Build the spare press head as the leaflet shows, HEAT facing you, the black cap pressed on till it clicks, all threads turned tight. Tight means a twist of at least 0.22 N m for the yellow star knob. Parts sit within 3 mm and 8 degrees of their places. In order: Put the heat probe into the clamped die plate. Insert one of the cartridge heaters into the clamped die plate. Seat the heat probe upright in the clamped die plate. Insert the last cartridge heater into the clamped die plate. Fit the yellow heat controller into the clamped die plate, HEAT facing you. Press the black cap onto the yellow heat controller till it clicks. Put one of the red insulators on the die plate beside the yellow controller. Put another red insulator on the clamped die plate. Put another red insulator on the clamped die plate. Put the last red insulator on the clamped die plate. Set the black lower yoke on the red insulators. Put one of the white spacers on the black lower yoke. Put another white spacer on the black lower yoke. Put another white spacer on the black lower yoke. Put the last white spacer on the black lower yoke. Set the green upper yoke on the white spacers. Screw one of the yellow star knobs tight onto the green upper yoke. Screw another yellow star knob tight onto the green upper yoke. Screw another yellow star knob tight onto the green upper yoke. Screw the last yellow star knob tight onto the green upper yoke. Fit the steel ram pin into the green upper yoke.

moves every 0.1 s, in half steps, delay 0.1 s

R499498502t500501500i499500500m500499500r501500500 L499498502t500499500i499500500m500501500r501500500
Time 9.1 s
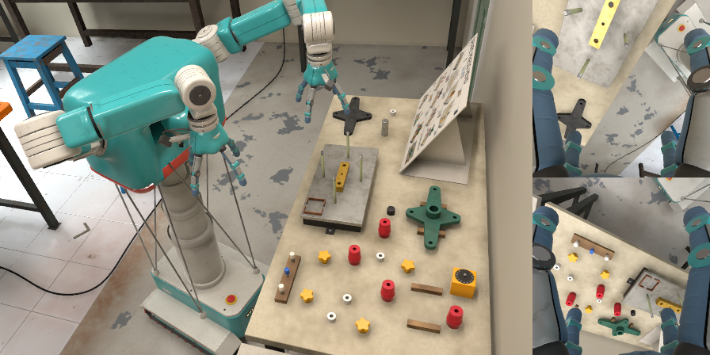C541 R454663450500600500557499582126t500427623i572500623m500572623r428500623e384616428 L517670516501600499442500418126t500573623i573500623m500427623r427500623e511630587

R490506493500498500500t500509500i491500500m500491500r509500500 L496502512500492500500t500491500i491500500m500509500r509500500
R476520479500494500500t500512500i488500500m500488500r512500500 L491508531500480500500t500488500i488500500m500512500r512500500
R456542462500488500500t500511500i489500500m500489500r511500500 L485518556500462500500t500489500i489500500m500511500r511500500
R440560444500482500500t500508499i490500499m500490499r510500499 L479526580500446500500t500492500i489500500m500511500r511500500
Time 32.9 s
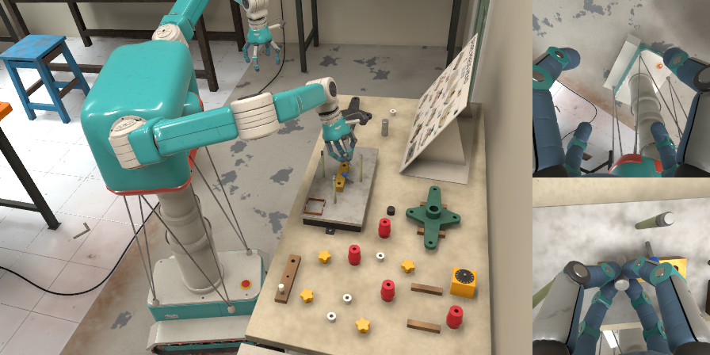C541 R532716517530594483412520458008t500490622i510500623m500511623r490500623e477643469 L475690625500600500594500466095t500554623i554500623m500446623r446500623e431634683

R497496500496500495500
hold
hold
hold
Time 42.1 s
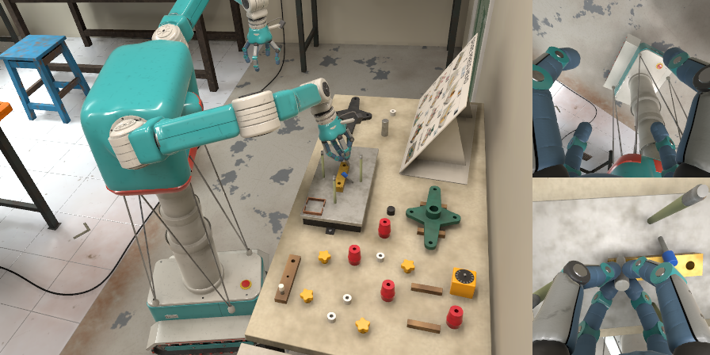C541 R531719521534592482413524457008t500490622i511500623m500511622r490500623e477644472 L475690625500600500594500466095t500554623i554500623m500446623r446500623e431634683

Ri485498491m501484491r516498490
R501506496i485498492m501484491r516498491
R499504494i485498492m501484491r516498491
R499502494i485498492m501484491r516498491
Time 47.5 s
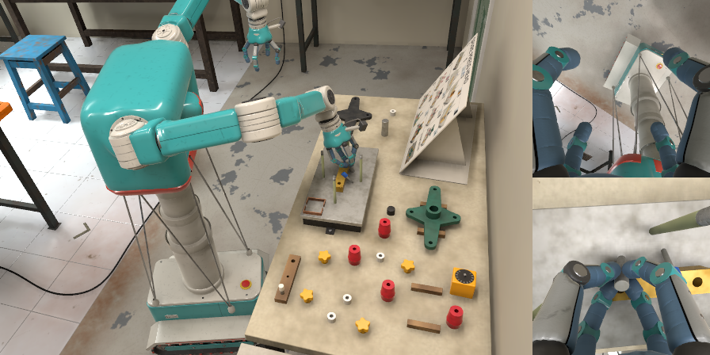C541 R534724519534592482413524457008t500490622i510500623m500511623r490500623e478648473 L475690625500600500594500466095t500554623i554500623m500446623r446500623e431634683

Ri484498491m501484491r516498490
Ri484498491m501484491r516498491
R500496497i484498491m501484491r516498491
R500484497i484498491m501484491r516498491
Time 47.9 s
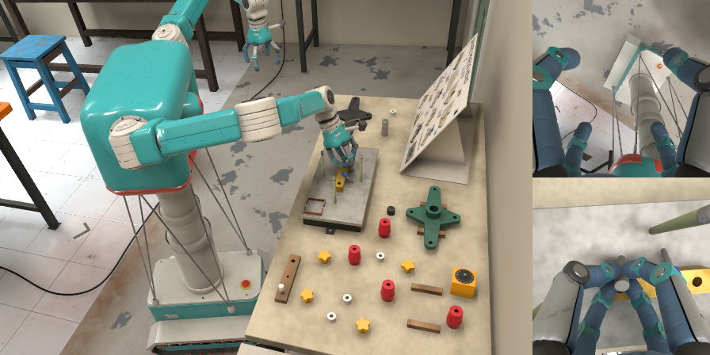C541 R534724519534592482413524457008t500490622i510500623m500511623r490500623e478648473 L475690625500600500594500466095t500554623i554500623m500446623r446500623e431634683

R498468499504500505500i484498491m501484491r516498491
R497458500509500514500i484498491m501484491r516498490
R496460502515500524500i484498491m501484491r516498490
R493474502517500533500i484498491m501484491r516498490
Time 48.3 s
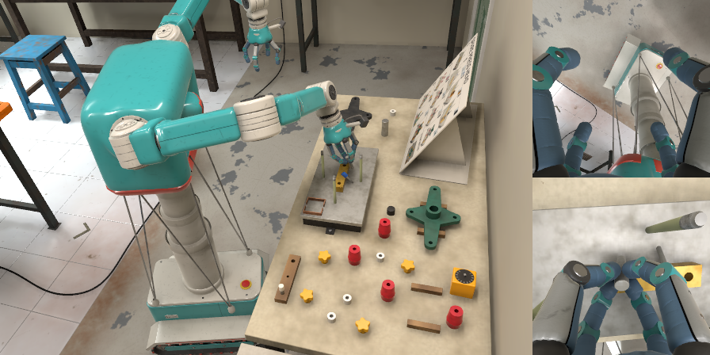C541 R534719519530594484412521458008t500490622i510500623m500511623r489500623e477646471 L475690625500600500594500466095t500554623i554500623m500446623r446500623e431634683

R490486503521500536500i484497491m501484491r516498491
R490498503519500532500i484497491m501484491r516498491
R493502502512500524500i484497491m501484491r516498491
R496502502506500512500i484497491m501484491r516497491
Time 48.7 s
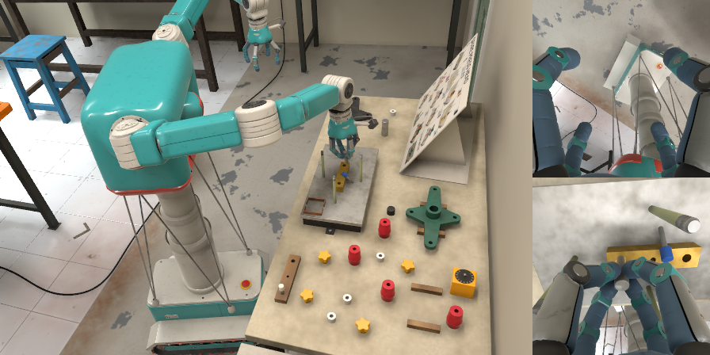C541 R532716520504600499409503460008t500490622i510500623m500511623r489500623e478651471 L475690625500600500594500466095t500554623i554500623m500446623r446500623e431634683

Ri484497491m501484491r516497491
Ri484497491m501484491r516497491
R498498499500500500500i484497491m501484491r516497490
Ri484497491m501484491r516497490
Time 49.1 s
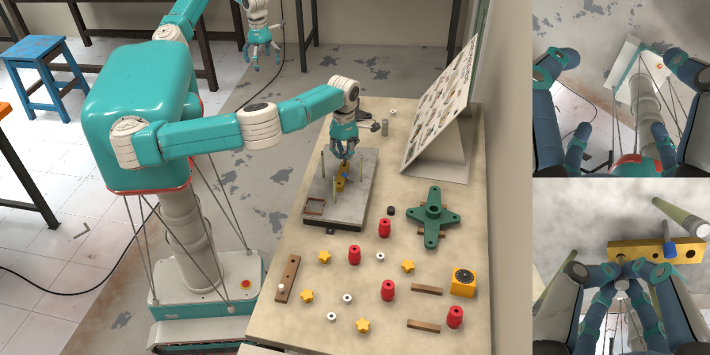C541 R531716520501600501409501460008t500490622i510500623m500511623r489500623e478651471 L475690625500600500594500466095t500554623i554500623m500446623r446500623e431634683

Ri484497491m501484491r516497490
R497498500499500502500i484497491m501484491r516497491
R499500502499500504500i484497491m501484491r516497491
R499502502501500506500i484497491m501484491r516497491
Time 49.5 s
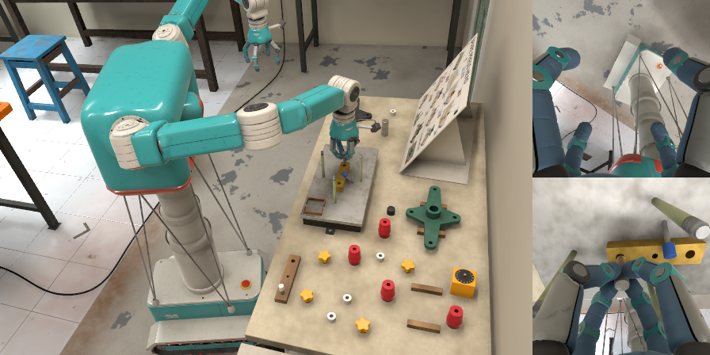C541 R531717520500600500409500460008t500490622i510500623m500511623r490500623e478651471 L475690625500600500594500466095t500554623i554500623m500446623r446500623e431634683

R499504502i484497491m501484491r516497491
R500506500i484497491m501484491r516497491
R500508500i484497491m501484491r516497491
R498506499i484497491m501484491r516497491
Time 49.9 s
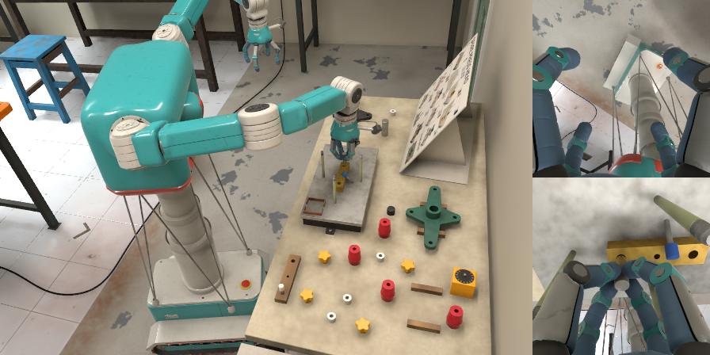C541 R531718520497600501409498460008t500490622i510500623m500511623r489500623e478653473 L475690625500600500594500466095t500554623i554500623m500446623r446500623e431634683

R498502499i484497491m501484491r516497491
Ri484497491m501484491r516497491
Ri484497491m501484491r516497491
Ri484497491m501484491r516497491
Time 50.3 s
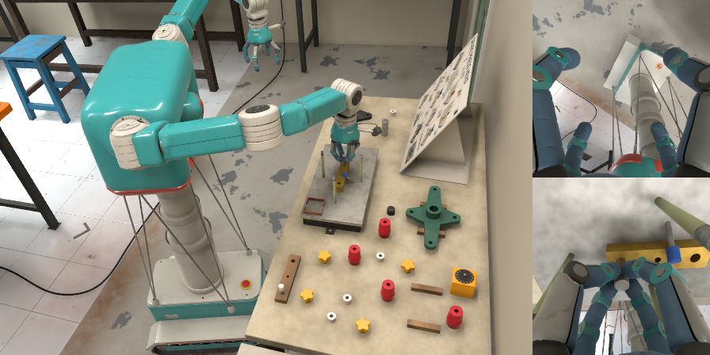C541 R531719520498600501409498460008t500490622i510500623m500511623r489500623e478653473 L475690625500600500594500466095t500554623i554500623m500446623r446500623e431634683

R499502502i484497490m501484491r516497490
R499512502i484497490m501484491r516497490
R498518499499500502500i484497491m501484491r516497491
R498514499i484497491m501484491r516497491
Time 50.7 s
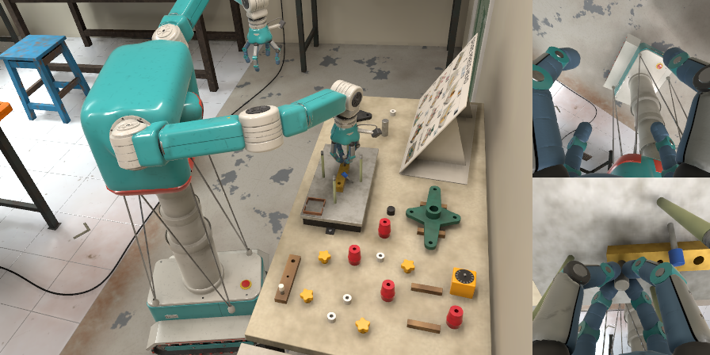C541 R532721521497600501409498460008t500490622i510500623m500511623r489500623e479654473 L475690625500600500594500466095t500554623i554500623m500446623r446500623e431634683

R497508500i484497491m501484491r516497491
Ri484497491m501484491r516497491
Ri484497491m501484491r516497491
Ri484497491m501484491r516497491
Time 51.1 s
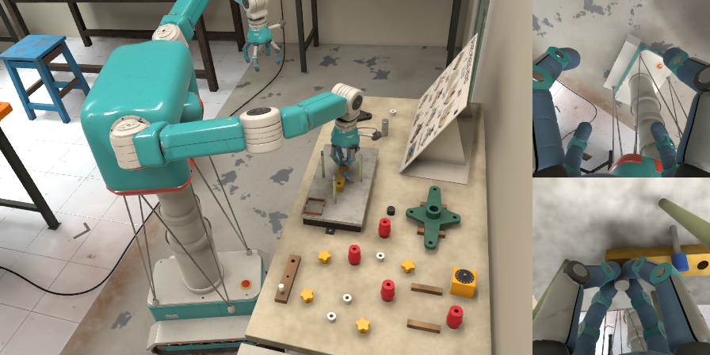C541 R531723520497600500409497460008t500490622i510500623m500511623r489500623e479656474 L475690625500600500594500466095t500554623i554500623m500446623r446500623e431634683

Ri484497490m501484491r516497490
Rt500505497i491498495m501491495r509498495
R498496499t500501500i499500500m500499500r501500500
R498494499t500499500i501500500m500501500r499500500
Rt500497500i502500500m500503500r497500500
R499494502t500496499i503500499m500503499r497500499
R499492502t500492500i508500500m500507500r492500500
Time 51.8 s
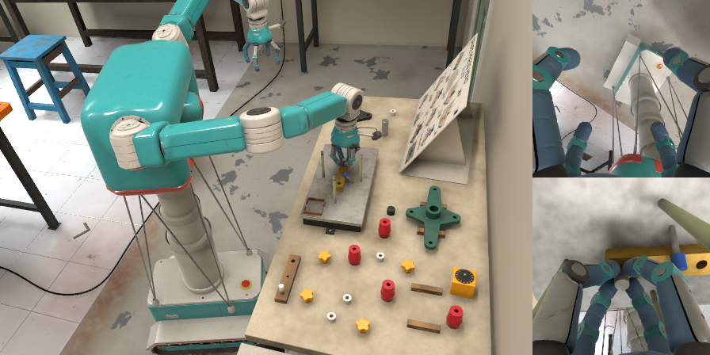C541 R531723520497600500409497460012t500488623i512500623m500513623r487500623e479656473 L475690625500600500594500466095t500554623i554500623m500446623r446500623e431634683

R499482502500496500500t500492500i509500500m500508500r492500500
R498466499500488500500t500494501
R498450499498474499500
R498438499496452499500
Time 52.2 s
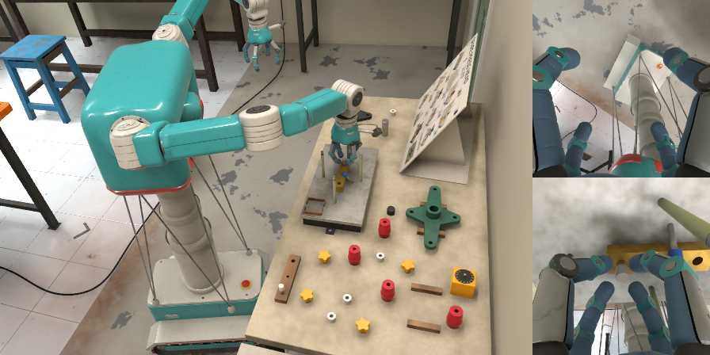C541 R531719520497600500410497456027t500480623i520500623m500520623r480500623e479654473 L475690625500600500594500466095t500554623i554500623m500446623r446500623e431634683

R498428499496436499500t500499500
R498424496496430499500
R496428492496430499500
R494438488497436498500
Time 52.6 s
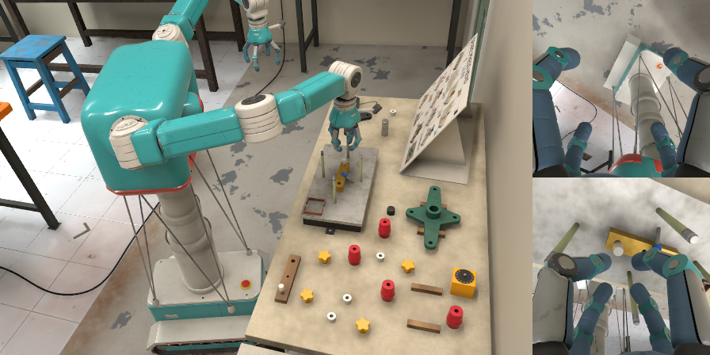C541 R531706520499600496436496423030t500479623i522500623m500522623r479500623e478647474 L475690625500600500594500466095t500554623i554500623m500446623r446500623e431634683

R493462480498442499500
R492498471498444499500
R490532467497442498500
R489552469497436498500
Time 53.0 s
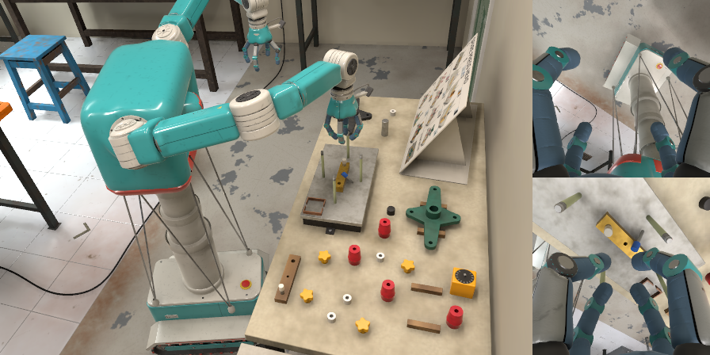C541 R530698516502600494476495403030t500478623i522500623m500522623r479500623e476642468 L475690625500600500594500466095t500554623i554500623m500446623r446500623e431634683

R489560472498430496500
R492562474498430496500
R493554480500440497500
R494542488500454497500
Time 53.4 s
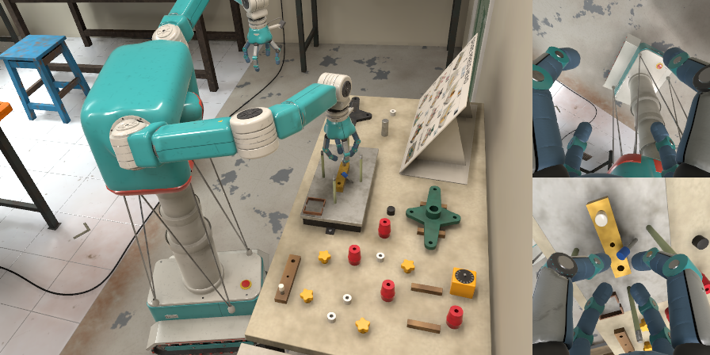C541 R529711509508600495525493403030t500478623i522500623m500522623r479500623e476648459 L475690625500600500594500466095t500554623i554500623m500446623r446500623e431634683

R496524495500472497500
R497508498500488500500
R498500499
R498498499500500500500
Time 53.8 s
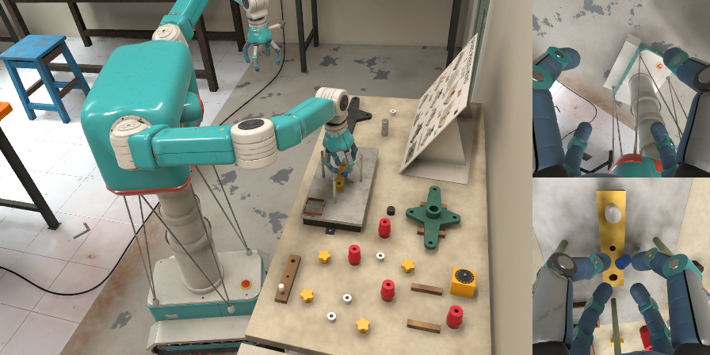C541 R528717508511599497546492412030t500478623i522500623m500522623r479500623e475651455 L475690625500600500594500466095t500554623i554500623m500446623r446500623e431634683

hold
hold
R503510500500502500500
R506522499
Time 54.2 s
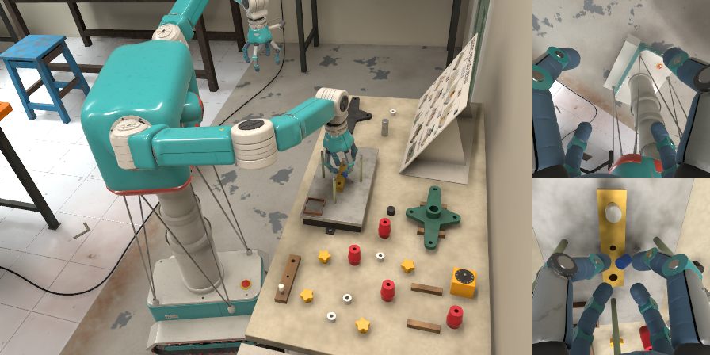C541 R528718508511599497546492412030t500478623i522500623m500522623r479500623e475651455 L475690625500600500594500466095t500554623i554500623m500446623r446500623e431634683

R504528498500502500500
R501522498
R500514500
R500508500
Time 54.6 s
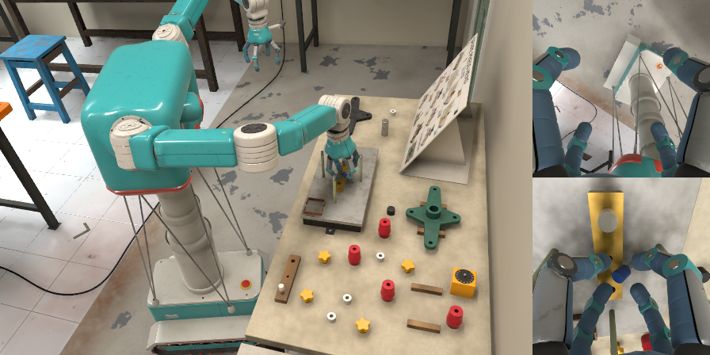C541 R529723507510599496545492411030t500478623i522500623m500522623r479500623e476655456 L475690625500600500594500466095t500554623i554500623m500446623r446500623e431634683

hold
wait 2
Rt500504500i495500500m500496500r505500500
hold
Rt500504500i495500500m500496500
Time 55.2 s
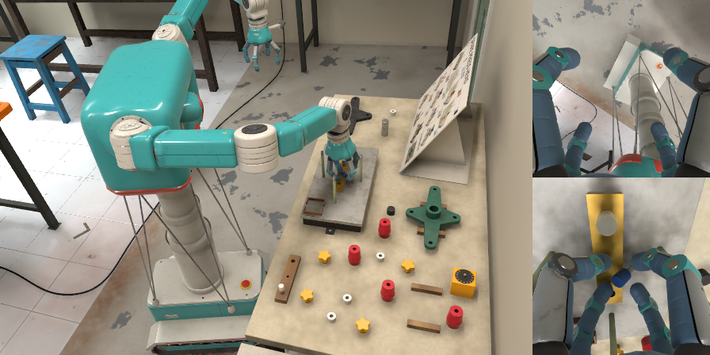C541 R530724507510599497545492411027t500480623i520500623m500520623r480500623e476655456 L475690625500600500594500466095t500554623i554500623m500446623r446500623e431634683

Rt500504500i495500500m500496500r505500500
Rt500504500i495500500m500496500r505500500
Rt500504500i495500500m500496500r505500500
Rt500504500i495500500m500495500r505500500
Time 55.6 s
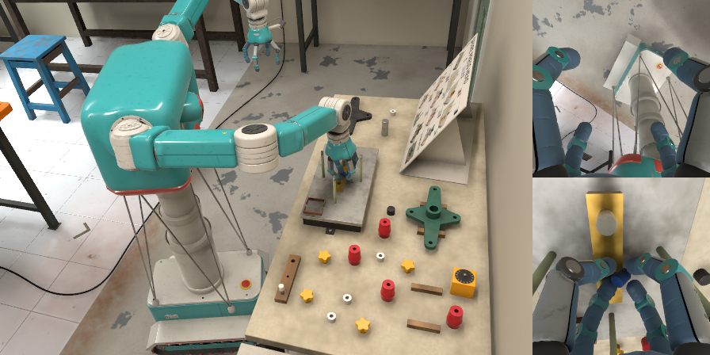C541 R530724507510599496545492411018t500485623i515500623m500516623r486500623e476655456 L475690625500600500594500466095t500554623i554500623m500446623r446500623e431634683

Rt500504500i494500500m500495500r505500500
Ri499500499m500495500r500500499
Rt500502499i495500498m500497499r505500498
Rt500506497i489500494m500491495r511500494
Rt500510494i483500491m500485491r517500491
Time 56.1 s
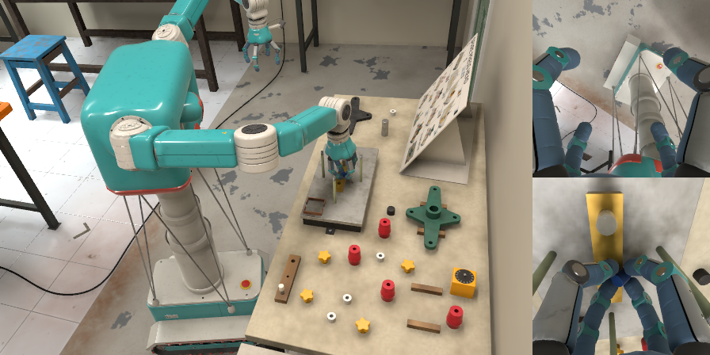C541 R530724507510599496545492411012t500487624i513500624m500513624r487500624e476655456 L475690625500600500594500466095t500554623i554500623m500446623r446500623e431634683

R497498500t500511493i482500489m500484490r518500489
Rt500510494m500485491r517500490
Ri483500490
Rr516500491
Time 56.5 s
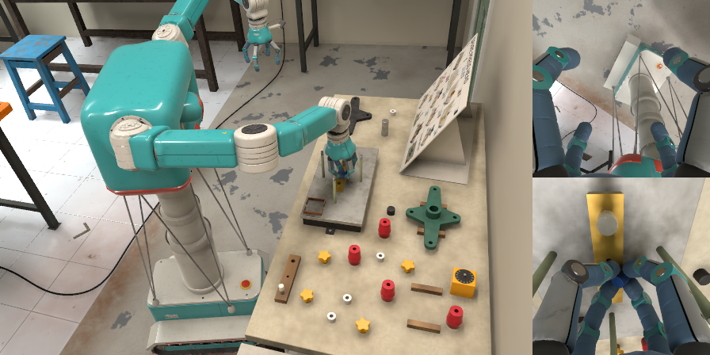C541 R530724507511599496545492411010t500489622i511500623m500511622r489500623e476655456 L475690625500600500594500466095t500554623i554500623m500446623r446500623e431634683

hold
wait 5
R498480499
R499458502
R499438502502506504500
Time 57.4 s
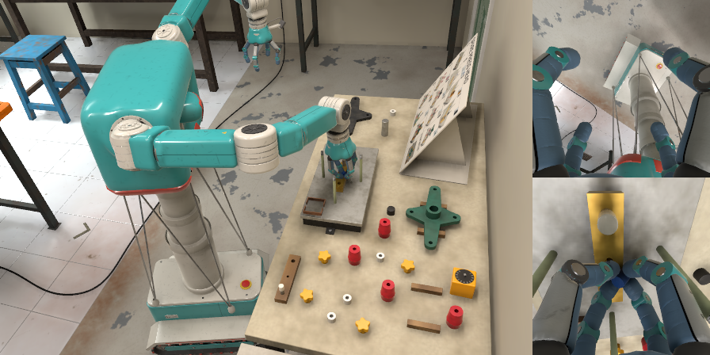C541 R530723507510599496545492411009t500489622i511500623m500511622r489500623e476655456 L475690625500600500594500466095t500554623i554500623m500446623r446500623e431634683

R498434503504516508500
R499448502508530516500
R500466500512540524500
R500476500516544525500
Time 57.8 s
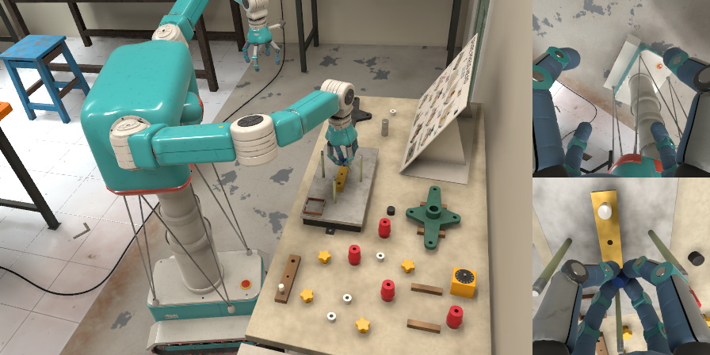C541 R529711508504600499535498406009t500489622i511500623m500511622r489500623e476650457 L475690625500600500594500466095t500554623i554500623m500446623r446500623e431634683

R500476500517546523500
R499476502517546521500
R498478503520546520500
R495486504521546519500e496504482 Le500500500
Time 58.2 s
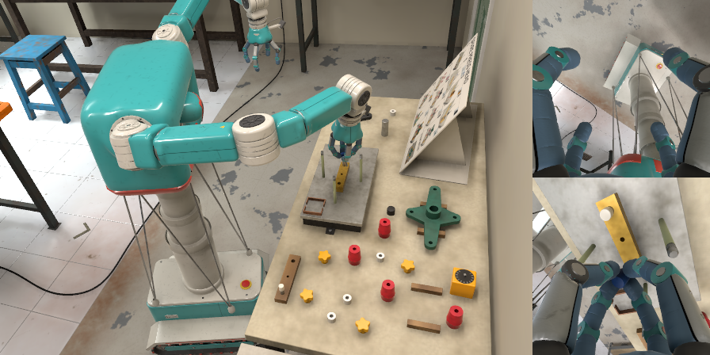C541 R529706508488598513501513401009t500489622i511500623m500511622r489500623e476651459 L475690625500600500594500466095t500554623i554500623m500446623r446500623e431634683

R494494505522544517500
R495504504525544514500
R494516501526546512500
R496522499527546511500
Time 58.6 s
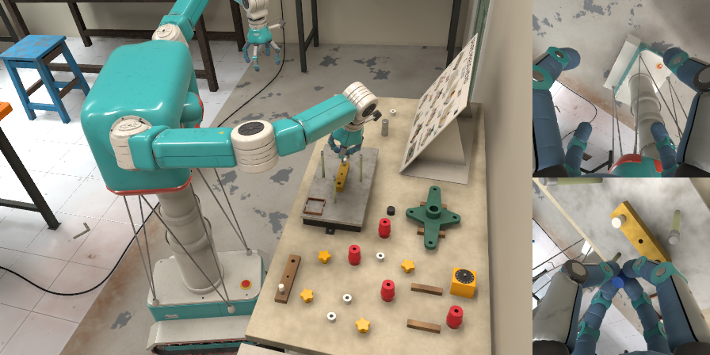C541 R528705510483592534467527410009t500489622i511500623m500511622r489500623e475654453 L475690625500600500594500466095t500554623i554500623m500446623r446500623e431634683

R496526499527542508500
R497536500516526505500
R498544499
R499530502
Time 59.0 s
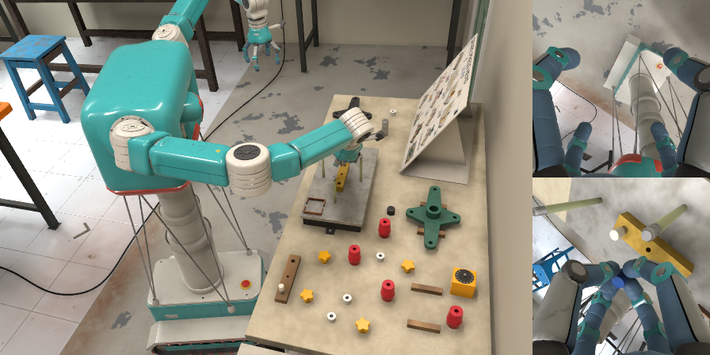C541 R528712510490584553441538429009t500489622i511500623m500511622r489500623e471660443 L475690624500600500594500466095t500554623i554500623m500446623r446500623e431634683

R497510500
hold
hold
R500498500494500495500
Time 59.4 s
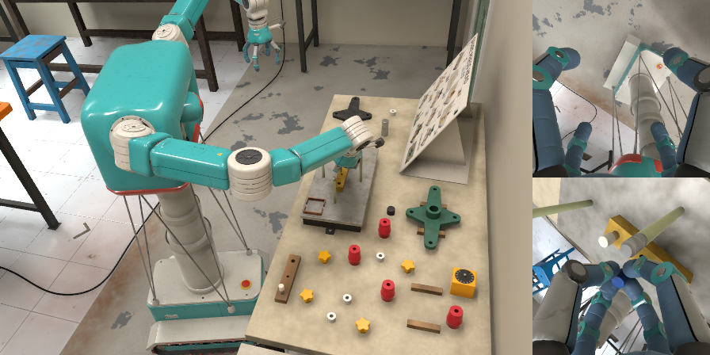C541 R528716510490584554441538429009t500489622i511500623m500511622r489500623e471663444 L475690625500600500594500466095t500554623i554500623m500446623r446500623e431634683

R500498500486500492500
R499498502488500493500
R498500503492500497500
hold
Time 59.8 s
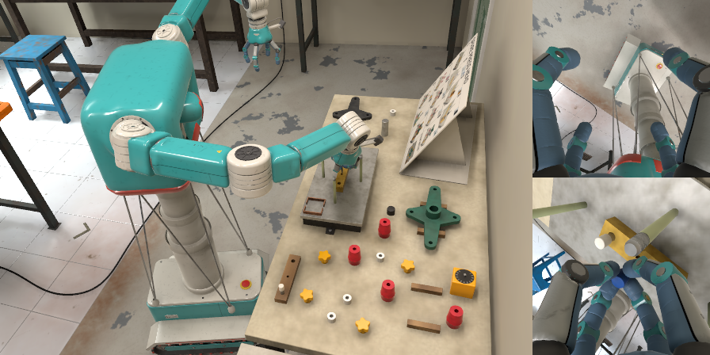C541 R528716510493588548442536427009t500489622i511500623m500511622r489500623e472660444 L475690625500600500594500466095t500554623i554500623m500446623r446500623e431634683

R500498500498500499500
R498498499
hold
hold
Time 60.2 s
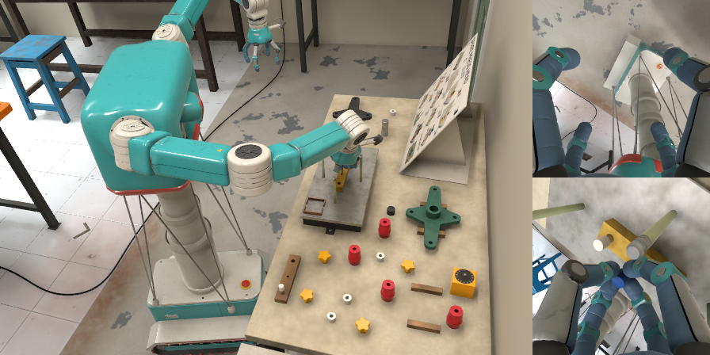C541 R528717510494589546442535426009t500489622i511500623m500511622r489500623e472660444 L475690625500600500594500466095t500554623i554500623m500446623r446500623e431634683

R497500500
R497502500
R497506500
R500506500
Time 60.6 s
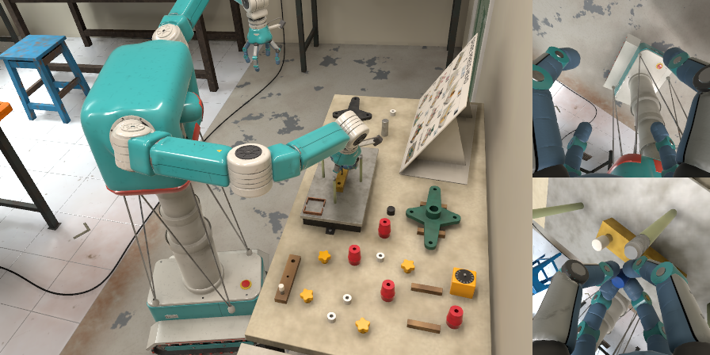C541 R528717510494589546442535426009t500489622i511500623m500511622r489500623e472660444 L475690625500600500594500466095t500554623i554500623m500446623r446500623e431634683

R500504500
Ri483499490r515499491
Ri483499490r515499491
Ri483499490r515499491
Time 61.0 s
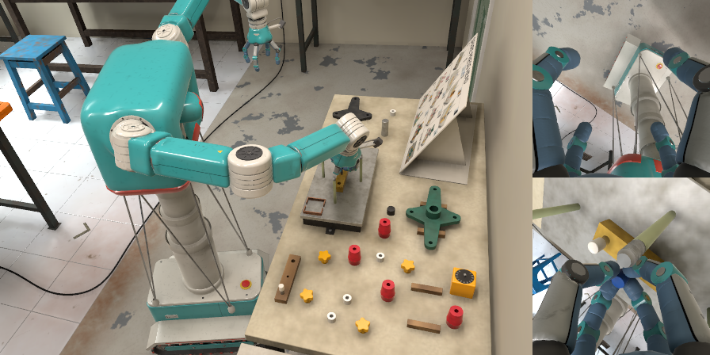C541 R528719510494589546442535426009t500489622i511500623m500511622r489500623e472661444 L475690625500600500594500466095t500554623i554500623m500446623r446500623e431634683

R497498500i483499491r515499492
R497506500i483499491r515499492
R498516499i483499490r515499492
R500518500i483499490r515499492
R500512500i483499490r515499492
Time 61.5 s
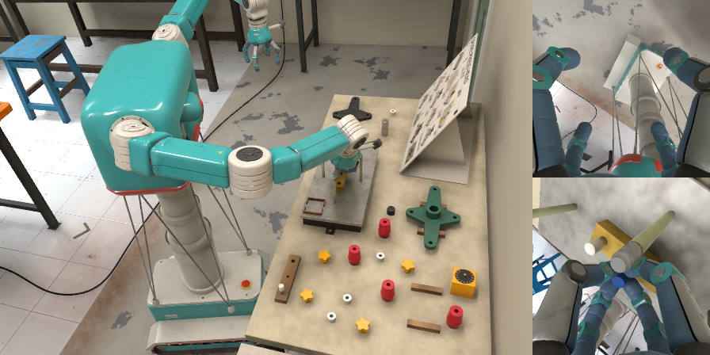C541 R528721510494589546442535426009t500489622i511500623m500511622r489500623e472662444 L475690625500600500594500466095t500554623i554500623m500446623r446500623e431634683

R497504500i483499490r515499492
Ri483499490r515499492
Ri483499490r515499492
Ri483499490r515499491
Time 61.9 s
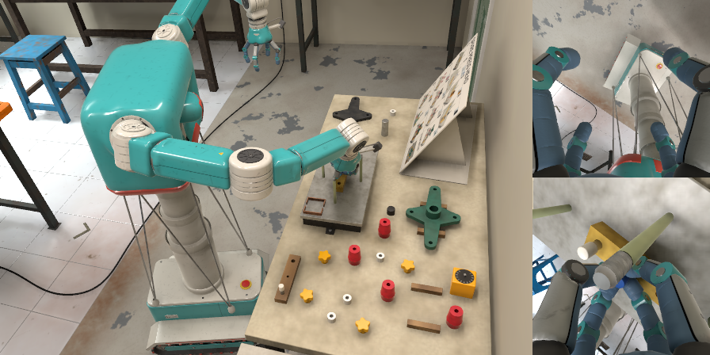C541 R528723510494588546442535426009t500489622i511500623m500511622r489500623e472663445 L475690625500600500594500466095t500554623i554500623m500446623r446500623e431634683

Rt500507496i487499493m500489494r512499494
Rt500502499i495500498m500496498r504500498
R500496500t500499500i501500500m500501500r499500500
R500494500t500498500i502500500m500502500r498500500
Rt500497500i503500500m500503500r497500500
R497492500t500496500i504500500m500504500r496500500
